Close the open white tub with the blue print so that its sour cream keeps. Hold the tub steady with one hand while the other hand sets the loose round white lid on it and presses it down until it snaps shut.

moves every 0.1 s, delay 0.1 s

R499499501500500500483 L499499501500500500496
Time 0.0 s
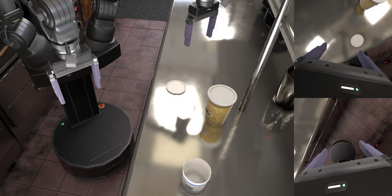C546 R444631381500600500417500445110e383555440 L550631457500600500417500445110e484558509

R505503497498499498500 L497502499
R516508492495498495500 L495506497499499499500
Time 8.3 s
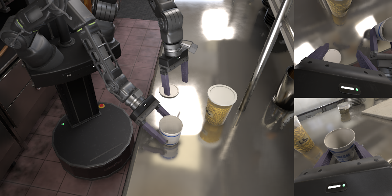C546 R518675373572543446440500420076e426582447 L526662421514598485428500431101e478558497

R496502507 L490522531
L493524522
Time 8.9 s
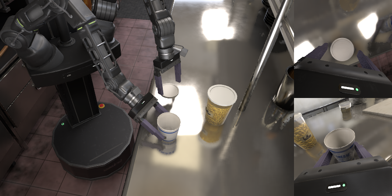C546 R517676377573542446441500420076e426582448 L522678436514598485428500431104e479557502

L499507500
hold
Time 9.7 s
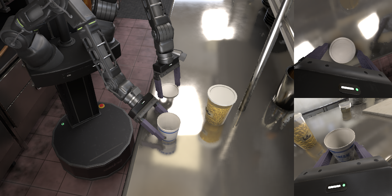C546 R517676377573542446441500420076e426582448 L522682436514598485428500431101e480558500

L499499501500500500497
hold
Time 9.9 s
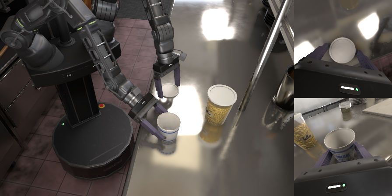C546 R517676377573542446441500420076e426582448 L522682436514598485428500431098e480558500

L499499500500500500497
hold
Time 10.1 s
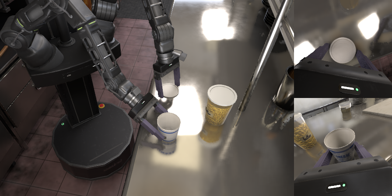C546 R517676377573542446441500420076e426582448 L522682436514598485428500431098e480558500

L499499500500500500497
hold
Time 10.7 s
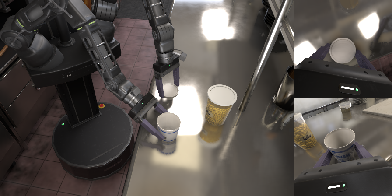C546 R517676377573542446441500420076e426582448 L522682436514598485428500431090e480558500

hold
hold
L499491497
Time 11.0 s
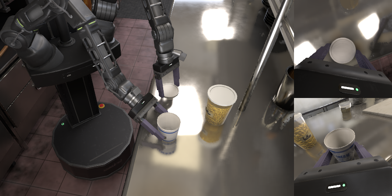C546 R517676377573542446441500420076e426582448 L522682436515598485428500431090e480558500

L500480493
L501469486
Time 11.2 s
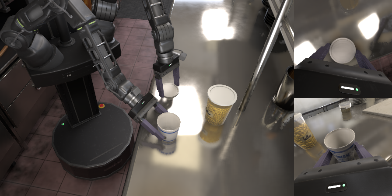C546 R517676377573542446441500420076e426582448 L522681435515598485428500431090e480558500

L502460479
L503459471
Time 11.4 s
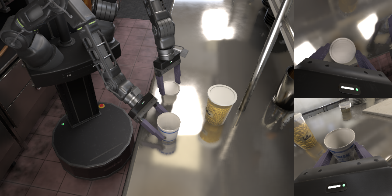C546 R517676377573542446441500420076e426582448 L523674432515598485428500431090e479557502

L505464464
L506473459
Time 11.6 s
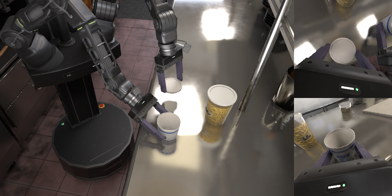C546 R517676377573542446441500420076e426582448 L523667428515598485428500431090e478557501

L506482456
L505490458
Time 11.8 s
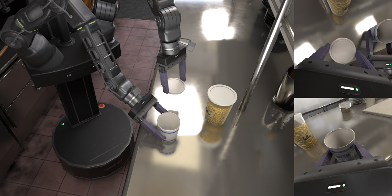C546 R517676377573542446441500420076e426582448 L525659417515598485428500431090e478559496

L505496462
L505498468
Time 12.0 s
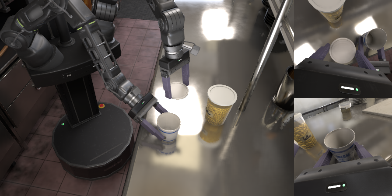C546 R517676377573542446441500420076e426582448 L527657407514598485428500431090e478562488

L504499474
L501499484
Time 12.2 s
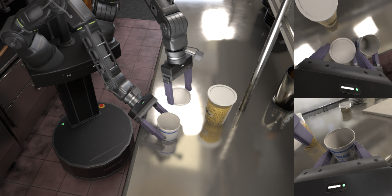C546 R517676376573542446441500420076e426582448 L528657400514598486428500431090e479566482

hold
L499499500
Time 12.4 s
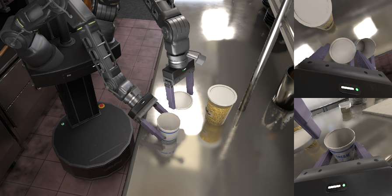C546 R517676376573542446441500420076e426582448 L528657396514598485428500431090e480569479

hold
hold
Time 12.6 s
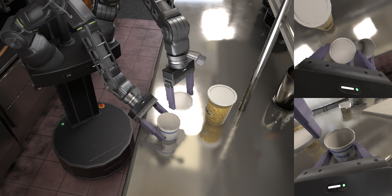C546 R517676376573542446441500420076e426582448 L528657396515598485428500431090e479569479

L495499494
L489499485
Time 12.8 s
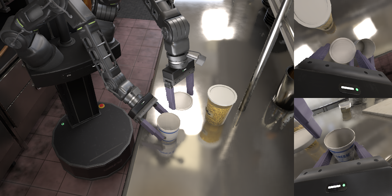C546 R517676376573542446441500420076e426582448 L529657396515598485428500431090e479569479

L484499477
L481499472
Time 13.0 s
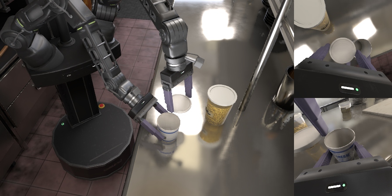C546 R517676376573542446441500420076e426582448 L526657391515598485428500431090e479570476

L481500473
L483503477
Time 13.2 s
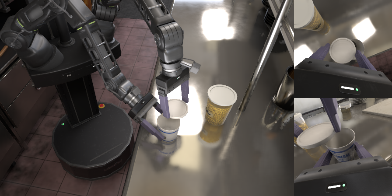C546 R517676376573542446441500420076e426582448 L522657385515598485428500431090e477573472

L486504481
L489504486
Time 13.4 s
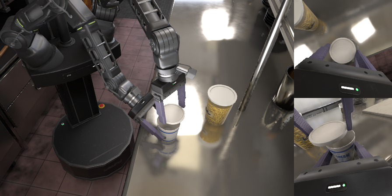C546 R517676376573542446441500420076e426582448 L518658380515598485428501431090e476576468

L493504492
L497506497
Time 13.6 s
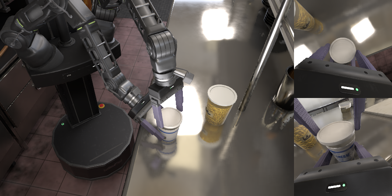C546 R517676376573542446441500420076e426582448 L517659377515598485428500431090e475579465

L499506500
L499506501
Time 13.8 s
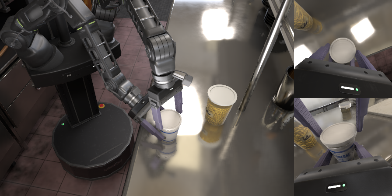C546 R517676376573542446441500420076e426582448 L516660377515598485428500431090e475580465

L499505501
L499504501
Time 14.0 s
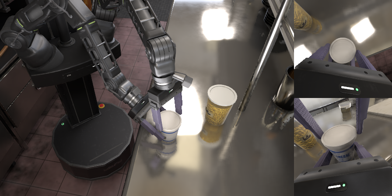C546 R517676376573542446441500420076e426582448 L516661377515598485428500431090e475580464

L499502501
hold
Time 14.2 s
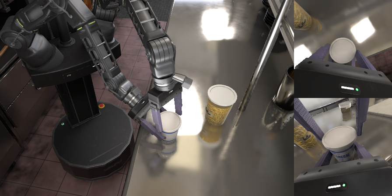C546 R517676376573542446441500420076e426582448 L516663377515598485428500431090e475580464

hold
L499500501500500500508
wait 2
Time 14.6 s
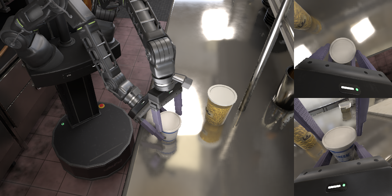C546 R517676376573542446441500420076e426582448 L516663377515598485428500431090e475580464

hold
hold
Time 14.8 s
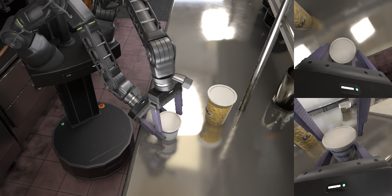C546 R517676376573542446441500420076e426582448 L516663377514598485428500431094e475580464

hold
L499498500
L500495499
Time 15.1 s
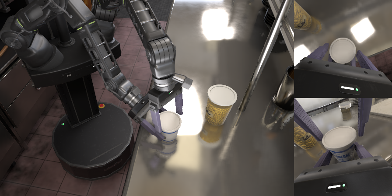C546 R517676376573542446441500420076e426582448 L516663377515598485428500431098e475580464

L501492498
L501492499
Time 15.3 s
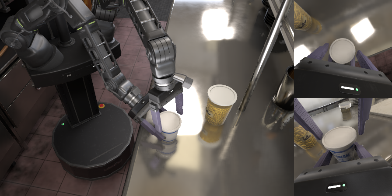C546 R517676376573542446441500420076e426582448 L517662376515598485428500431098e475580464

L500494499
L499496500
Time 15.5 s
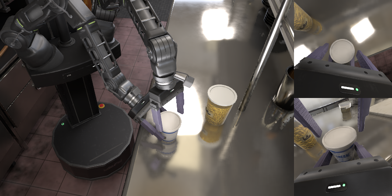C546 R517676376573542446441500420076e426582448 L517660376515598485428500431098e475581464

hold
hold
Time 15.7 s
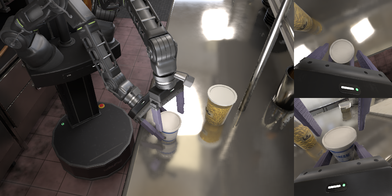C546 R517676376573542446441500420076e426582448 L517660376515598485428500431098e475581464

hold
L499499500500500500468
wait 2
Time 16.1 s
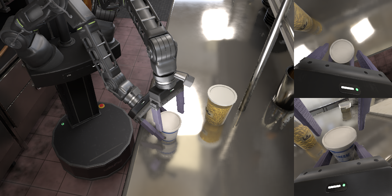C546 R517676376573542446441500420076e426582448 L517660376515598485428500431098e475581464

hold
hold
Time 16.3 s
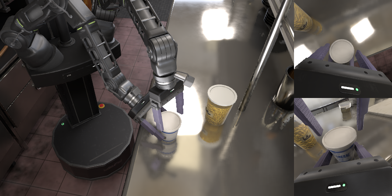C546 R517676376573542446441500420076e426582448 L517660375514598485428500431092e475581464

hold
hold
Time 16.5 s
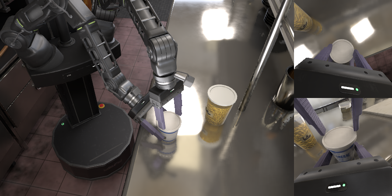C546 R517676376573542446441500420076e426582448 L517660375514598485428500431070e475581464

L499501501
L499504501
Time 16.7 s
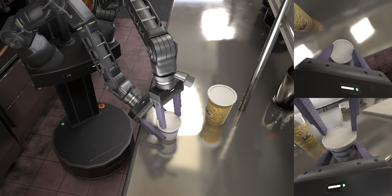C546 R517676376573542446441500420076e426582448 L517660375514598485428500431066e475581464

L499506501
L499506501
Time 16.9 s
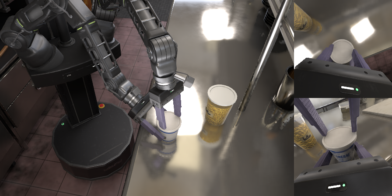C546 R517676376573542446441500420076e426582448 L517661375514598485428500431066e475581464

L499509501
L499511501
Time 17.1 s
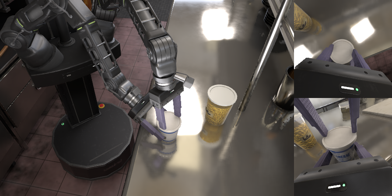C546 R517676376573542446441500420076e426582448 L517661375515598485428500431066e475581464

L499513501
L499514501
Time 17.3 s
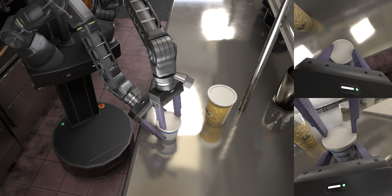C546 R517676376573542446441500420076e426582448 L517661376515598484428500431066e475581463

L499515501
L499516501
L499517501
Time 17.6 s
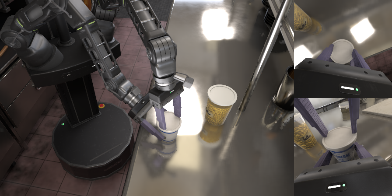C546 R517676376573542446441500420076e426582448 L517661376515598484428500431066e475582463

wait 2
L499508501501500501540
L499498501501500501540
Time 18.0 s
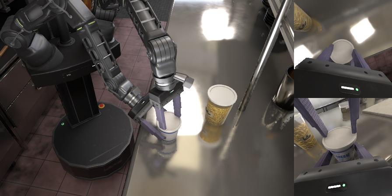C546 R517676376573542446441500420076e426582448 L517661376515598484428500431066e475582463

L501482502500500500540
R499498499 L503466504499500500540
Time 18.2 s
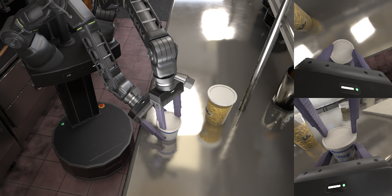C546 R517676376573542446441500420076e426582448 L517661375514598486428500431069e476582463

R502495492 L510462509
R506492481 L517468513
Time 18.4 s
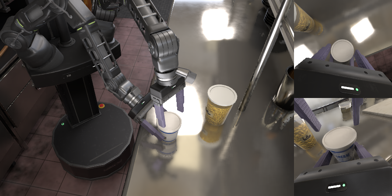C546 R517676376573542446441500420076e426582448 L518654376514598485428500431087e476580465

R511492471 L521476516
R513495465500501500500 L521484516
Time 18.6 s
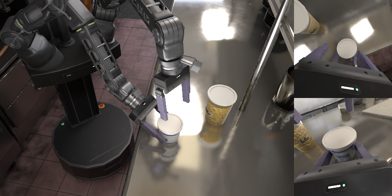C546 R518675373573542446440500420076e426582445 L521648378514598485428499431101e477579466

R514496462 L520488515
R514496461499501499500 L516490513
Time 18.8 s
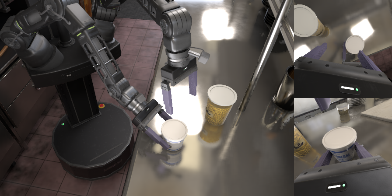C546 R521675364572543446440500420076e426586440 L527643382514598484428499431109e479578468

R513496461499501499500 L508494508
R514497462500501499500
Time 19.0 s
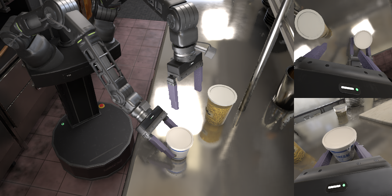C546 R525675355572543445439500421076e426590435 L531641385514598485428499431109e481578470

R513497463
R512497466499501499500 L498499500
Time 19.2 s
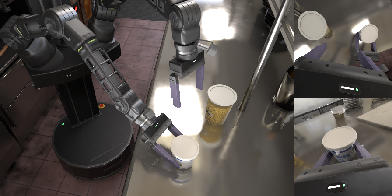C546 R528675346571543445439500421076e426596429 L532641385514598485428499431109e481577470

R510497471
R509498478
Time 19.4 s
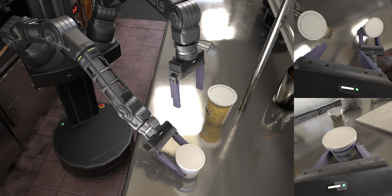C546 R531675338571543444438500422076e426603424 L532641385514598485428499431109e481577470

R506500484
R503501489500501499500
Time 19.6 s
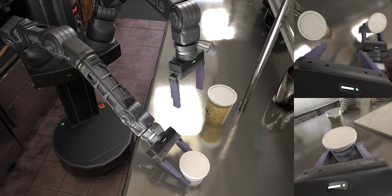C546 R533675333571543444438500422076e425610420 L532641385514598485428499431109e481578470

R501500495
hold
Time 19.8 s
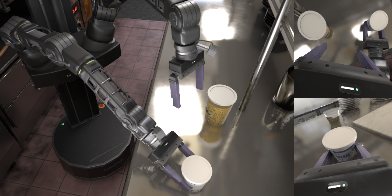C546 R534676330570543443437500422076e425614419 L532641385514598485428499431109e481578470

hold
hold
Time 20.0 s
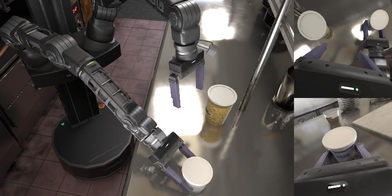C546 R534676330570543443437500422076e425615418 L532641385514598485428499431109e481578470

hold
L499499502
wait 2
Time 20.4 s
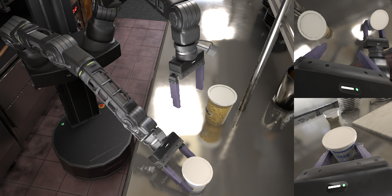C546 R534676330570543443437500422076e425615419 L532641385514598485428499431109e481578470

R499498502
hold
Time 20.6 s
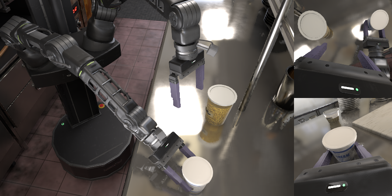C546 R534676330570543443437500422076e425615419 L532641385514598485428499431109e481577470

hold
R499499501500500500534
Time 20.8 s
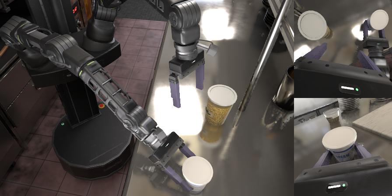C546 R535676330570543443437500422076e425615419 L532641385514598485428499431109e481577470

hold
hold
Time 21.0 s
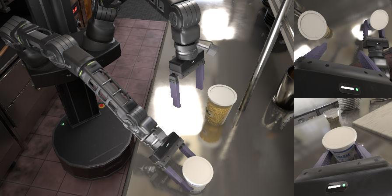C546 R535676330570543443437500422076e425616419 L532641385514598485428499431109e481577470

hold
hold
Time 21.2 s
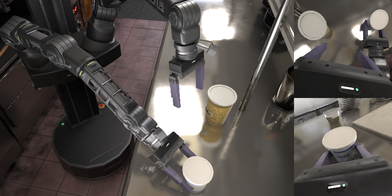C546 R535676330570543443437500422076e425616419 L532641385514598485428499431109e481577470

R498500501
hold
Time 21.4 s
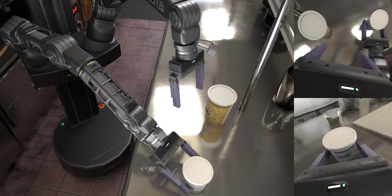C546 R535676330570543443437500422099e425616419 L532641385514598485428499431109e481577470

hold
hold
